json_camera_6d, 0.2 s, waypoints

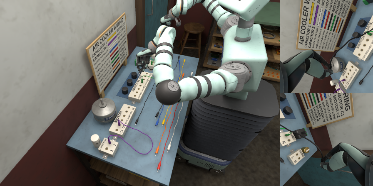R 173 -443 1132, 19 29 94, -95 -19 25, 1, tips 13 30 104, 13 50 106, 6 37 55. L 7 -119 839, -13 92 37, 91 26 -31, 1, tips 13 -30 104, 13 -51 105, 6 -37 54. Base. Camera 1581, -2 -68 -74
{"right": {"position": [0.173, -0.443, 1.132], "rotation": [-0.251, 0.938, -0.238, -0.949, -0.191, 0.250], "gripper": 0.001, "thumb": [0.013, 0.030, 0.104], "index": [0.013, 0.050, 0.106], "middle": [0.006, 0.037, 0.055]}, "left": {"position": [0.007, -0.119, 0.839], "rotation": [0.384, -0.298, 0.874, 0.914, 0.258, -0.314], "gripper": 0.001, "thumb": [0.013, -0.030, 0.104], "index": [0.013, -0.051, 0.105], "middle": [0.006, -0.037, 0.054]}, "base": [0.000, 0.000, 0.000]}

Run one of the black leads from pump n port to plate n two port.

{"right": {"position": [0.171, -0.443, 1.132], "rotation": [-0.245, 0.940, -0.236, -0.951, -0.186, 0.246], "gripper": 0.000, "thumb": [0.014, 0.038, 0.102], "index": [0.014, 0.042, 0.103], "middle": [0.006, 0.037, 0.055]}, "left": {"position": [0.005, -0.117, 0.841], "rotation": [0.384, -0.297, 0.874, 0.914, 0.259, -0.313], "gripper": 0.000, "thumb": [0.014, -0.035, 0.102], "index": [0.014, -0.045, 0.103], "middle": [0.006, -0.037, 0.055]}, "base": [-0.021, 0.000, -0.001]}
